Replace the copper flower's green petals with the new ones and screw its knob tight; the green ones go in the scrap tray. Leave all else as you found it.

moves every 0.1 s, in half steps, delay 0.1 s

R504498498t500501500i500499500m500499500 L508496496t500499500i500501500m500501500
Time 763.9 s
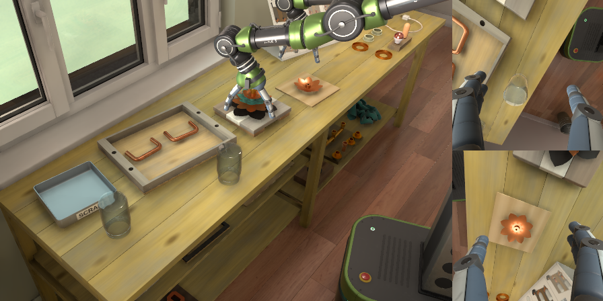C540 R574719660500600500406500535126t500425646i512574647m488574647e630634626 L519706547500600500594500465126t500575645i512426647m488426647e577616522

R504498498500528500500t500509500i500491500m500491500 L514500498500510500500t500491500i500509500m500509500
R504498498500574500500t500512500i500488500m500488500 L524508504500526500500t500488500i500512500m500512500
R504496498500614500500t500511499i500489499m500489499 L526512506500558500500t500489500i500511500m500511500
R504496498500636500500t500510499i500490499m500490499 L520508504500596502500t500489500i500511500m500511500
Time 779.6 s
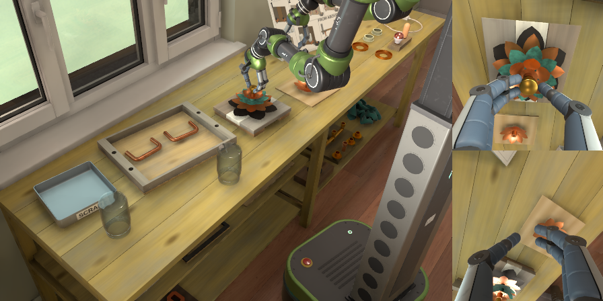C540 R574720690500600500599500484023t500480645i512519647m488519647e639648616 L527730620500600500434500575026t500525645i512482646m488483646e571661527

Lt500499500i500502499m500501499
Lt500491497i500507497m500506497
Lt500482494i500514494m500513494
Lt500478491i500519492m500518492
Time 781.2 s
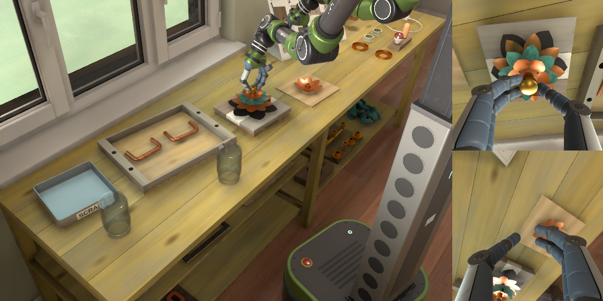C540 R574720690500600500599500484023t500480645i512519647m488519647e639648616 L527730620500600501418501443022t500523644i512484646m488485646e565650552

L496498496498348498500
L496498496500348498500
L496498494500348498500i500503499
L496498494500346498500m500502499
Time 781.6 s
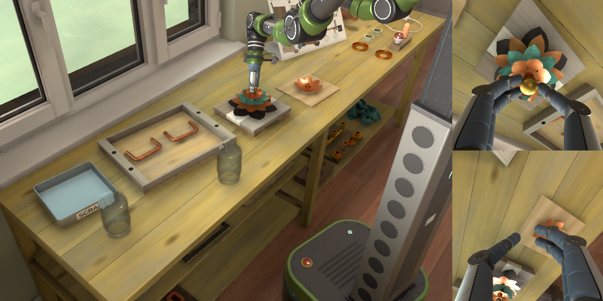C540 R574720690500600500599500484023t500480645i512519647m488519647e639648616 L527730621499600501497501400022t500524645i512484646m488485646e557641563

L496498494500346496500
L498498494502346496500
L498498494502346498500
L500498494502346498500
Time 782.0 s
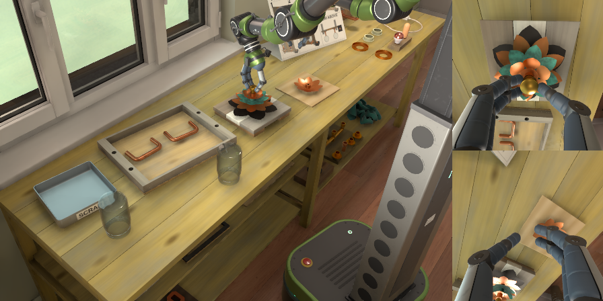C540 R574720690500600500599500484023t500480645i512519647m488519647e639648616 L526730620499600500572501431022t500524645i512484646m488485646e551640562

L502498494504346498500
L502498496504346498500
L502498496504346498500
L502498498504346498500
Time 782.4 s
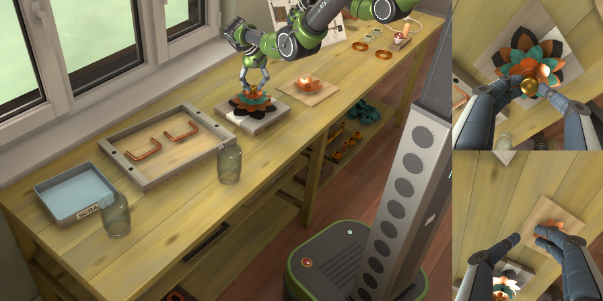C540 R574720690500600500599500484023t500480645i512519647m488519647e639648616 L526730620498600499600502507022t500524645i512484646m488486645e553649548

L504498498506346498500i500502500
L504498500506346500500
L502498500506348500500
L502498500506354502500
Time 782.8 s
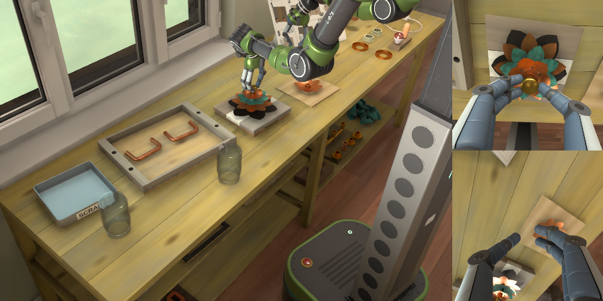C540 R574720690500600500599500484023t500480645i512519647m488519647e639648616 L527730619500600498562502578022t500525645i512485647m488486645e562657534

L500498502506374502500t500498499i500501499m500501500
L500498502506402502500t500500499i500499500m500499500
L500498502506452502500t500502500i500498500m500498500
L498498502504508502500t500503500i500497500m500497500
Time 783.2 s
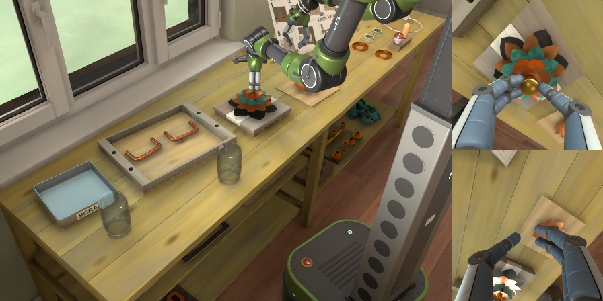C540 R574720690500600500599500484023t500480645i512519647m488519647e639648616 L527730619500600498495502600023t500525645i512484646m488486646e568660527

L498498500502564500500i500497500m500497500
L498498500500606500500t500501500m500498500
L500498502502632500500t500498500i500494500m500495500
L500498502502644498500t500497501m500495501
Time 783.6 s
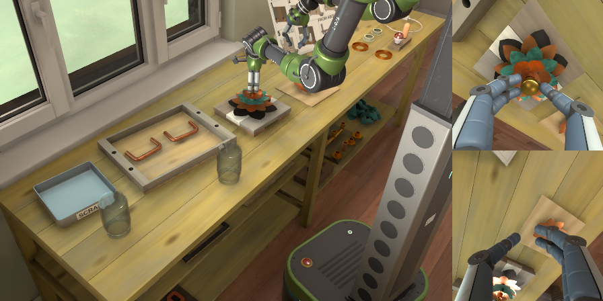C540 R574720690500600500599500484023t500480645i512519647m488519647e639648616 L527730619500600499515501599029t500528645i512481647m488482646e567660528

L500496504504650498500m500495501
L500496502502652498500t500498500
L502496502502652498500
L502496500500652498500
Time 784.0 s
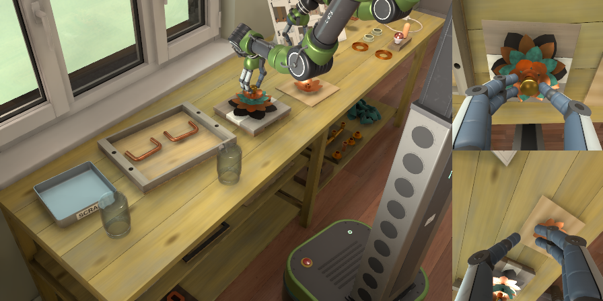C540 R574720690500600500599500484023t500480645i512519647m488519647e639648616 L527730620499600499581501558032t500526646i512476647m488477646e559655538

L502496498500652498500
L504496498498652498500
L504496498498650498500
L504496498498650498500t500498500
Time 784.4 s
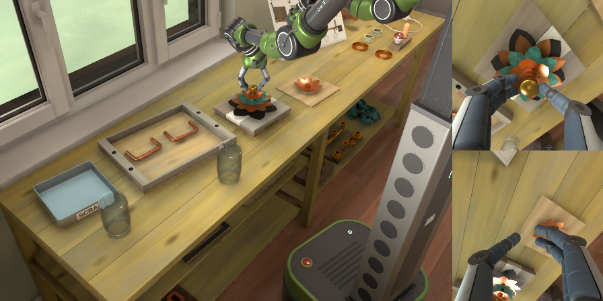C540 R574720690500600500599500484023t500480645i512519647m488519647e639648616 L526731620498600501598502478032t500526645i512476647m488477646e552647552

L504494498498650498500
L504494498498652498500
L502496496496652500500
L502496496498652502500
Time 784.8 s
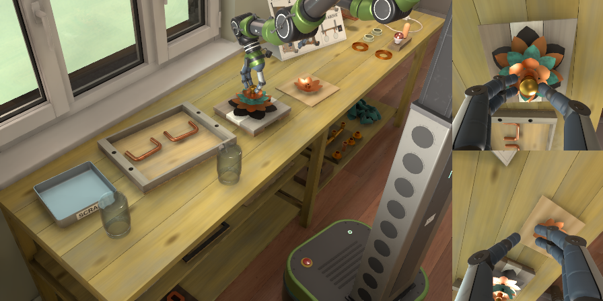C540 R574720690500600500599500484023t500480645i512519647m488519647e639648616 L527730620500600502550501413031t500525646i512476647m488477646e552639563

L502498496498650502500
L502496494498650502500
L502496494498652502500
L500496494498652502500
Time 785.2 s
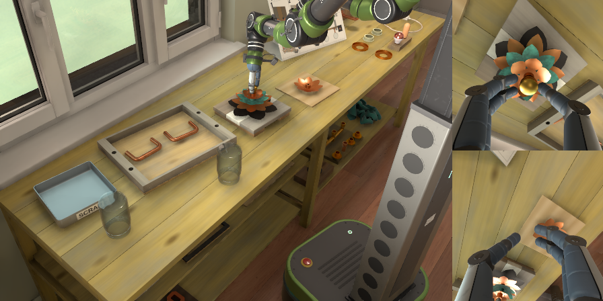C540 R574720690500600500599500484023t500480645i512519647m488519647e639648616 L527730621500600502470502405031t500525646i512476647m488477646e560644560

L500498494498652502500t500499499
L500498494498652504500
L500498494500650504500t500501500
L500498494500650504500
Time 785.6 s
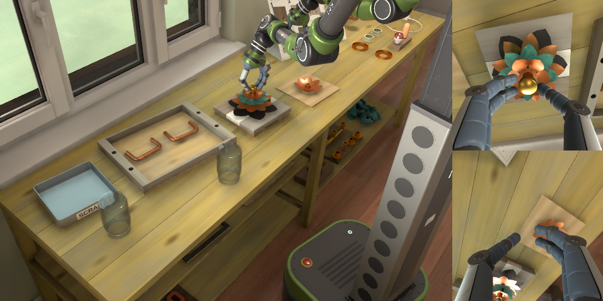C540 R574720690500600500599500484023t500480645i512519647m488519647e639648616 L527730620501600501409502459030t500524645i512476647m488477646e567653547

L500498496500650502500
L500498496502648502500
L498496498502632502500t500496500i500505500m500505500
L496496498504606504500
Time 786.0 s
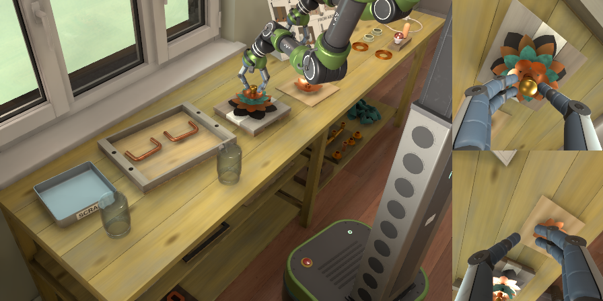C540 R574720690500600500599500484023t500480645i512519647m488519647e639648616 L527730620502600499408502539031t500525645i512476647m488477646e570659533

L496496500504572504500t500501500i500505500m500505500
L498498498504540502500t500502500i500505500m500505500
L500498498i500505500m500499500
Lt500499500i500501500m500501500
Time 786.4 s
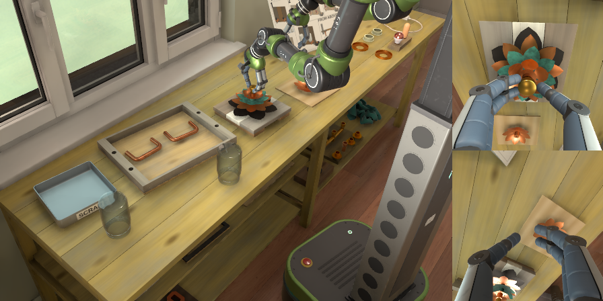C540 R574720690500600500599500484023t500480645i512519647m488519647e639648616 L527730620500600500437500577026t500524645i512481647m488481647e571661527

L498498498500502500500t500495499i500502499m500503499
Lt500493498i500503498m500505498
Li500504498
Li500504499m500505499
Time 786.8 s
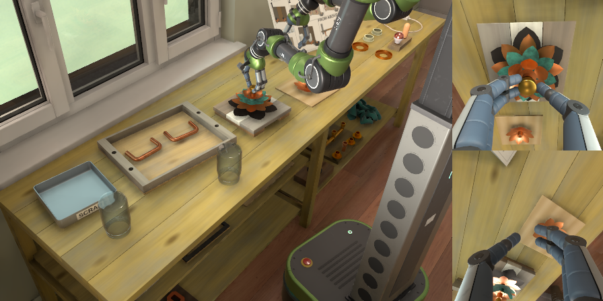C540 R574720690500600500599500484023t500480645i512519647m488519647e639648616 L527730620500600500439500579023t500522645i512482647m488482647e571661527

L500498498500484500500t500496499
L500498498500458500500
L500498498500424500500
L502498498500390500500
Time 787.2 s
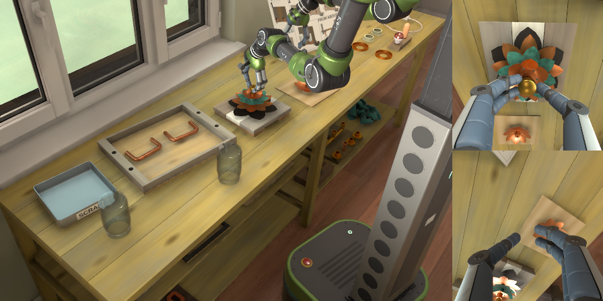C540 R574720690500600500599500484023t500480645i512519647m488519647e639648616 L527730620500600500433500574022t500521645i512483646m488482647e571661527

L500498498500368500500t500497499i500503499
L500498500500354502500i500502500m500503499
L498498500500350504500
L500498500500348504500t500497500
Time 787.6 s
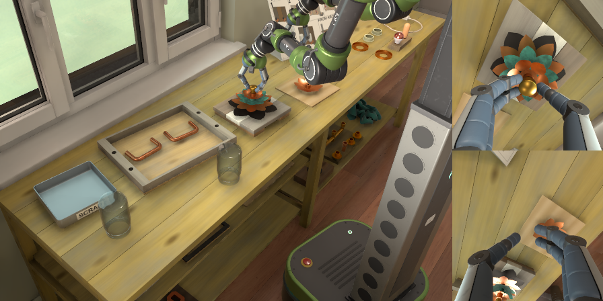C540 R574720690500600500599500484023t500480645i512519647m488519647e639648616 L527730620502600500402502519022t500522645i512483647m488482647e570658535

L498498500500348502500i500502499m500504499
L498498500498348502500t500496499i500503498
L498498500498348500500m500505499
L498498498498348500500i500503499
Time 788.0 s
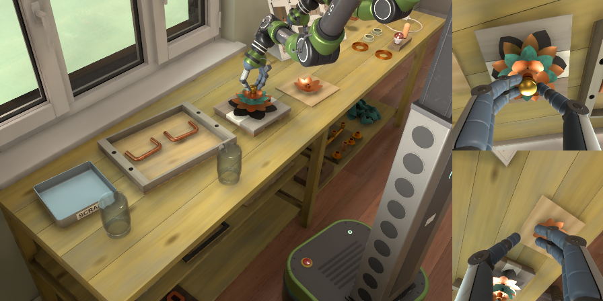C540 R574720690500600500599500484023t500480645i512519647m488519647e639648616 L527730620500600501420501440022t500522645i512483646m488482647e566651550

L498496498498348500500
L498496498498346498500
L498496498500346498500
L498496496500346498500
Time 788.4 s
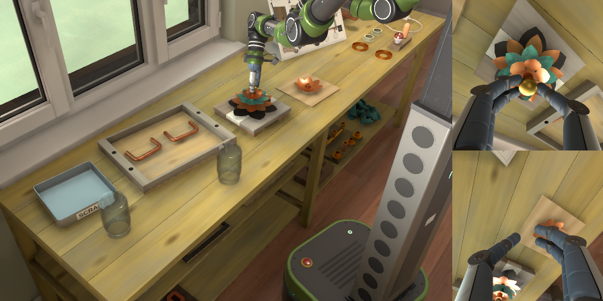C540 R574720690500600500599500484023t500480645i512519647m488519647e639648616 L527730620499600500491500400022t500522645i512483646m488483647e558642562

L498496496500348498500
L498498496502346498500
L498498496502346498500
L498498496502346498500
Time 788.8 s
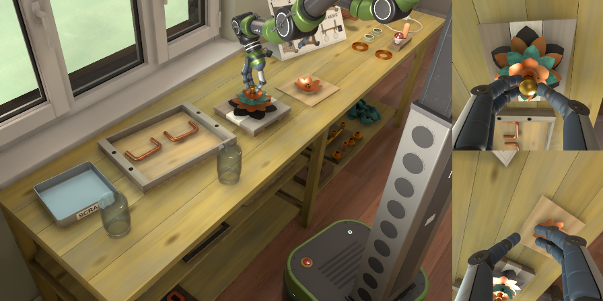C540 R574720690500600500599500484023t500480645i512519647m488519647e639648616 L527730620499600499567501426022t500523645i512483646m488483647e552640562

L500498496502346496500
L500498498504346498500
L500498498504346498500
L500498498504346498500
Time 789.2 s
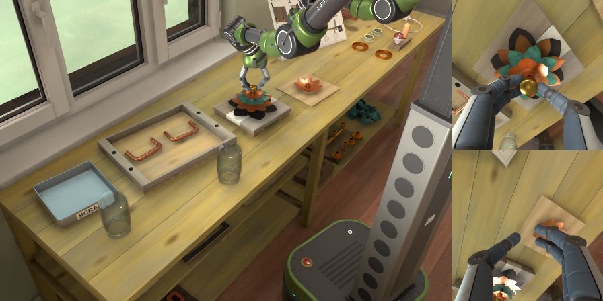C540 R574720690500600500599500484023t500480645i512519647m488519647e639648616 L527730620499600498600501501022t500523645i512484646m488484647e553648550

L500498498506346498500
L502498498506346500500
L502498498506348500500
L500496500504352502500
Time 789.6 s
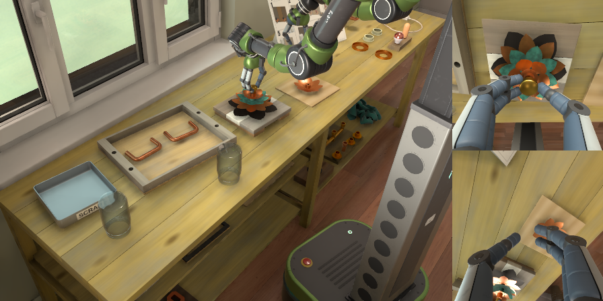C540 R574720690500600500599500484023t500480645i512519647m488519647e639648616 L527730620500600498567502575022t500523645i512484646m488484647e561657536

L500496500506366502500t500496499i500501500m500501499
L500496500506392502500t500499500i500501500m500501500
Lt500501500i500499500m500499500
L500498502506492502500t500503500i500497500m500497500
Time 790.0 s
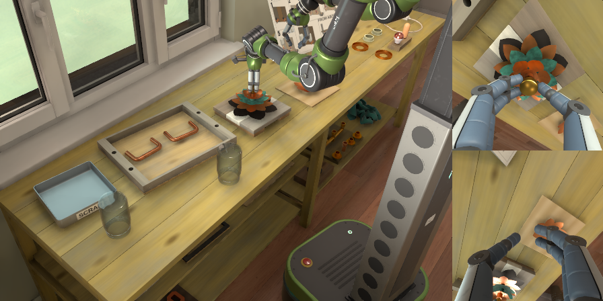C540 R574720690500600500599500484023t500480645i512519647m488519647e639648616 L527730620500600498498502600023t500524645i512484646m488484647e568660528

L498498500502546500500t500503500i500496500m500497500
L498498500502594500500
L498498500502626500500t500499500i500495500m500495500
L500498502502642500500t500498500m500495500
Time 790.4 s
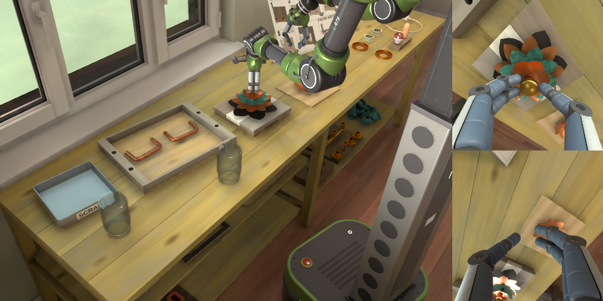C540 R574720690500600500599500484023t500480645i512519647m488519647e639648616 L527730619500600499509501600029t500527645i512480646m488481647e567660528

L502496504502650498500
L502496502502652498500t500498500
L502496500502652496500
L502496500502652496500
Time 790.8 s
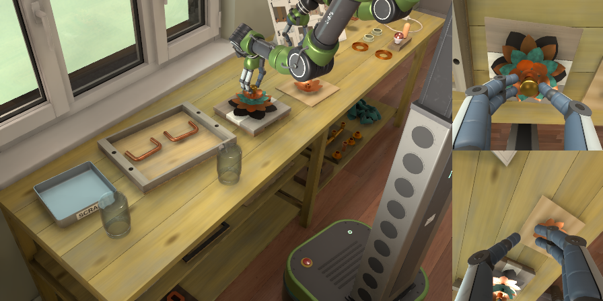C540 R574720690500600500599500484023t500480645i512519647m488519647e639648616 L527730620499600499570502571032t500526645i512477646m488476647e559656538

L502496500500650498500
L504496498500650498500t500498500
L504496496498650498500
L504494496498652498500
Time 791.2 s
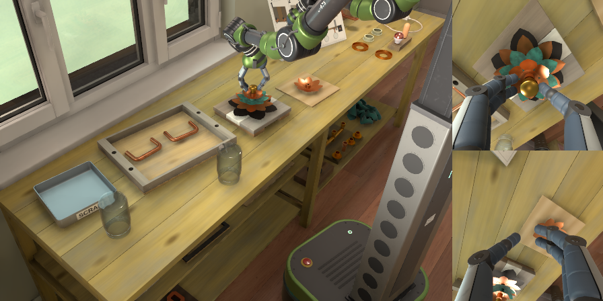C540 R574720690500600500599500484023t500480645i512519647m488519647e639648616 L526730620499600501599501485032t500526646i512477646m488476647e552647552

L504494498498652498500
L504496498498652498500
L502496496498650500500t500498499
L502496496498650500500
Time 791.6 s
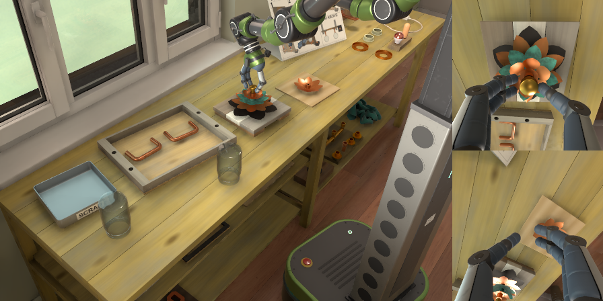C540 R574720690500600500599500484023t500480645i512519647m488519647e639648616 L527730620500600501555501417032t500525646i512477646m488476647e552639563

L502496496498652502500
L502496496498652502500
L502496496498652502500
L502496494498650502500
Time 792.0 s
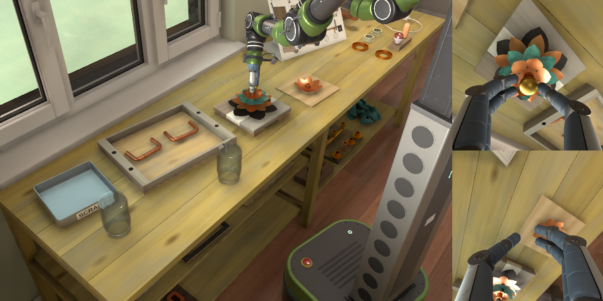C540 R574720690500600500599500484023t500480645i512519647m488519647e639648616 L527730620501600501476501403031t500524645i512477646m488476647e559643561

L502498494498652502500
L500498494498652502500
L500498494500652502500
L500498494500650502500t500500501
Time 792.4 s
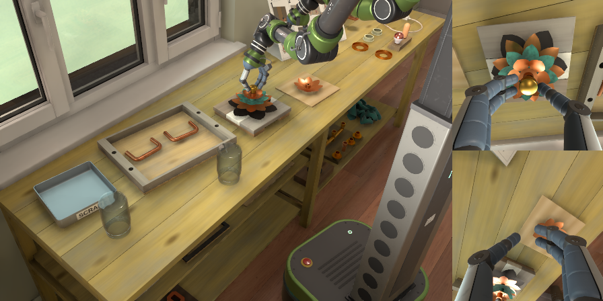C540 R574720690500600500599500484023t500480645i512519647m488519647e639648616 L527730620501600501417502444031t500524645i512477646m488476647e567652548

L500498494502650504500t500501500
L498496496502648504500t500501500
L498496496504638504500t500495500i500504500m500506500
L496496498504614502500t500496500
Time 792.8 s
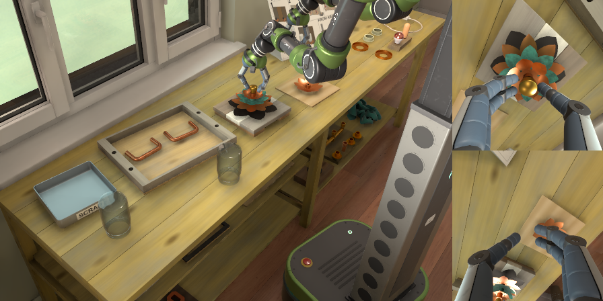C540 R574720690500600500599500484023t500480645i512519647m488519647e639648616 L527730620502600499406502533031t500525645i512477646m488476647e570659534

L496496500504584502500t500501500i500504500m500506500
L498498500502550502500i500504501m500506500
Li500504501m500501500
Li500505500
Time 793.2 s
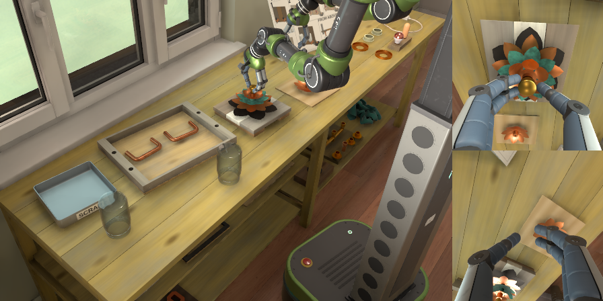C540 R574720690500600500599500484023t500480645i512519647m488519647e639648616 L527730620501600500435501576026t500524645i512481647m488481647e571661527

Lt500498500i500502499m500503499
Lt500494499i500504498m500506498
Li500504498m500506498
Lt500495498i500505498m500506498
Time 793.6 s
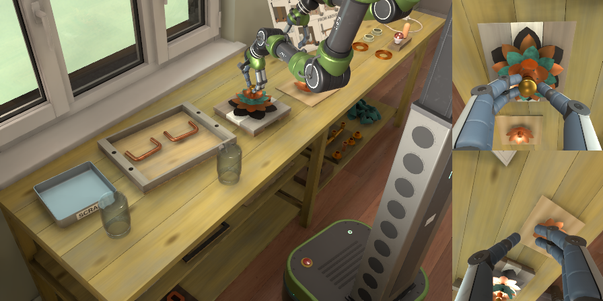C540 R574720690500600500599500484023t500480645i512519647m488519647e639648616 L527730620500600500438500579025t500524645i512482647m488482647e571661527

L500498498500492500500
L500498498500466500500t500496499m500506498
L500498498500434500500
L500498498500400500500i500504499
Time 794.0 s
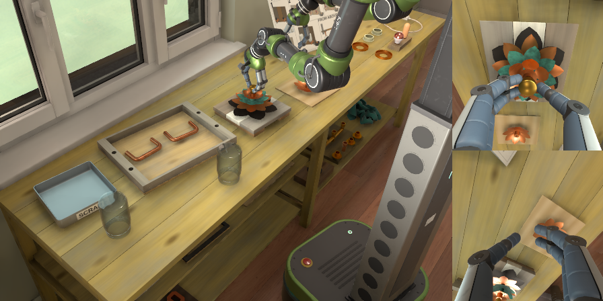C540 R574720690500600500599500484023t500480645i512519647m488519647e639648616 L527730620500600500432501573022t500522645i512483646m488483647e571661527

L500498500500374500500
L498498500500358502500
L498498500500350502500
L498496500500348504500
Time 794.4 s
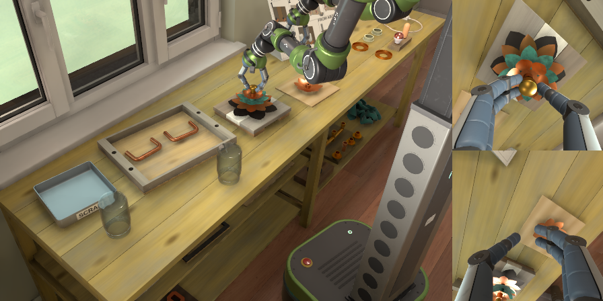C540 R574720690500600500599500484023t500480645i512519647m488519647e639648616 L527730620502600500403502525022t500522645i512483646m488483647e570658535

L498496500500348502500
L496498500498348502500
L496498498498348500500
L496496498498348500500
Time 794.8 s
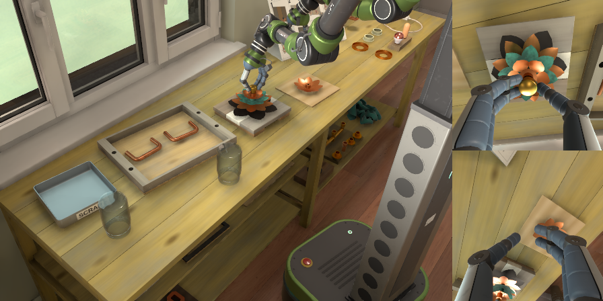C540 R574720690500600500599500484023t500480645i512519647m488519647e639648616 L527730620501600501423501436022t500522645i512483646m488483647e566652549

L496496498498348500500
L496496498498346500500
L498496496498346498500
L498496496500346498500
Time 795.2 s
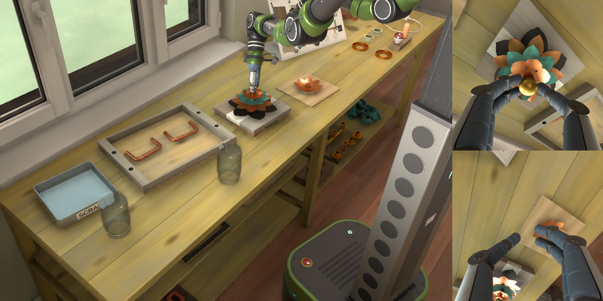C540 R574720690500600500599500484023t500480645i512519647m488519647e639648616 L527730620499600501495501400022t500523645i512483646m488484646e559642562

L498496496500348498500
L498498496502348498500
L498498496502346498500
L500498496502346496500
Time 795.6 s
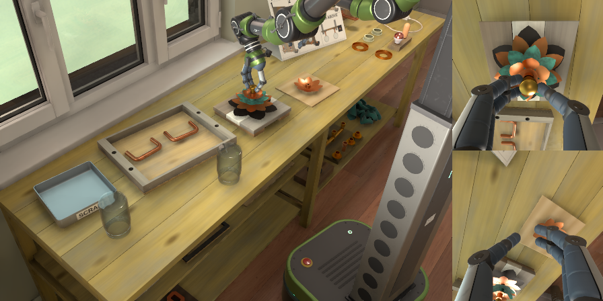C540 R574720690500600500599500484023t500480645i512519647m488519647e639648616 L527730620498600500571501429022t500523645i512484646m488484646e552640562

L500498496502346496500
L500498496504346496500
L500498496504346498500
L502496498504346498500i500502499m500503499
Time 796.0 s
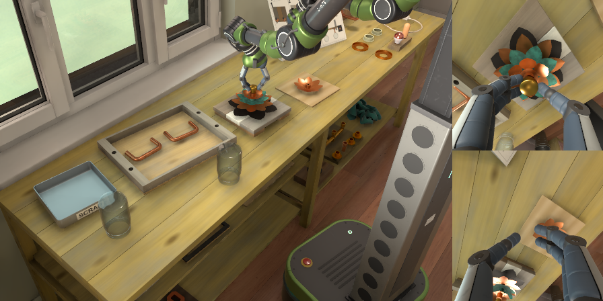C540 R574720690500600500599500484023t500480645i512519647m488519647e639648616 L527730620499600499600501505022t500523645i512484646m488484646e553648551

L502496498504346498500
L502496498504346500500
L500498498504346500500
L500498500504348500500
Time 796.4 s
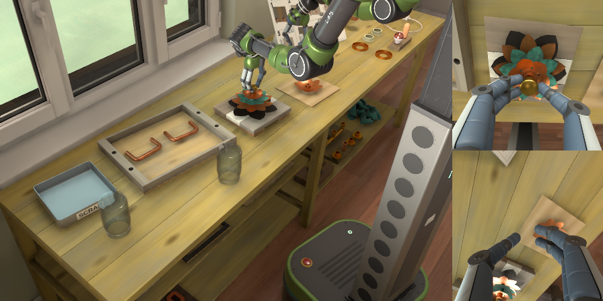C540 R574720690500600500599500484023t500480645i512519647m488519647e639648616 L527730620499600498563502577022t500524645i512484646m488484646e560656537

L500496500506356502500t500496499i500501500m500502500
L500496502506384502500t500499500i500501500m500501500
L500496502506422502500t500501500i500499500m500499500
L498498502506480502500t500502500i500497500m500498500
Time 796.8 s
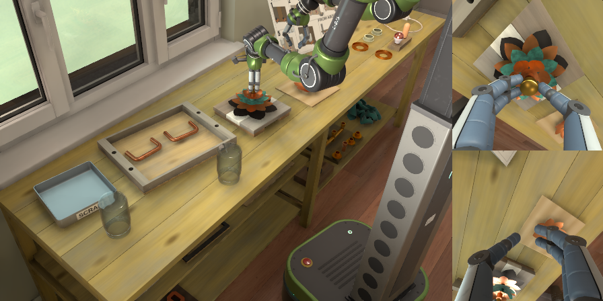C540 R574720690500600500599500484023t500480645i512519647m488519647e639648616 L527730620501600498495502600023t500524646i512484646m488484647e568660528

L500498500504536502500t500503500i500496500m500497500
L500498500502586502500
L500498500502620500500t500499500i500496500m500497500
L500498502502640500500i500496500m500495500
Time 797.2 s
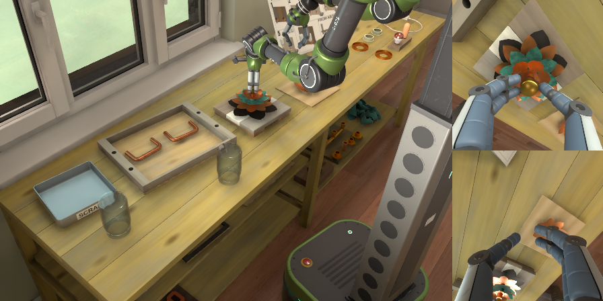C540 R574720690500600500599500484023t500480645i512519647m488519647e639648616 L527730619500600499514501599030t500527646i512480646m488481647e568660528

L500496502502648498500
L500496502502652498500
L500494502502652498500
L502494500502652496500t500499500
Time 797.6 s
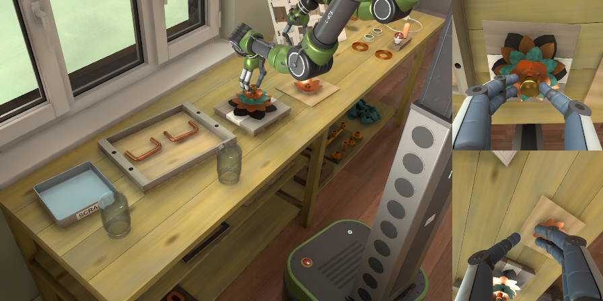C540 R574720690500600500599500484023t500480645i512519647m488519647e639648616 L526730620498600499581502558032t500526646i512477646m488477647e560656537

L504496500500650496500t500498500
L504496498498650498500
L504496498498650498500
L502494496498652498500
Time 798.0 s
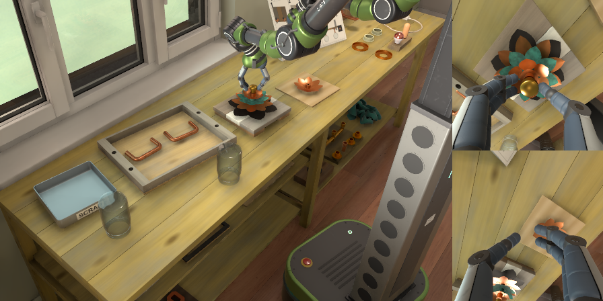C540 R574720690500600500599500484023t500480645i512519647m488519647e639648616 L526730620499600501598502479032t500525646i512477646m488476647e553648551

L504494496498652498500t500498499
L504494496498652498500
L504496496498650500500
L502496498498650500500
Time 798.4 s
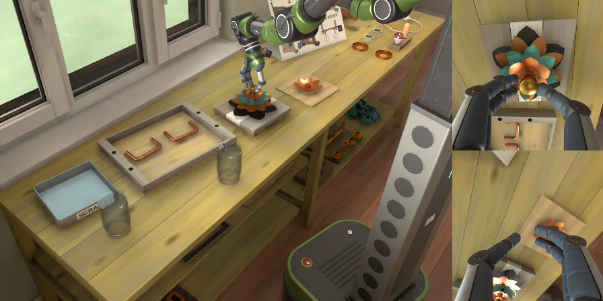C540 R574720690500600500599500484023t500480645i512519647m488519647e639648616 L527730620500600501550501414031t500524645i512477646m488476647e552640562

L502496496498652500500
L502496496498652502500
L502496494498652502500
L502498494498652502500
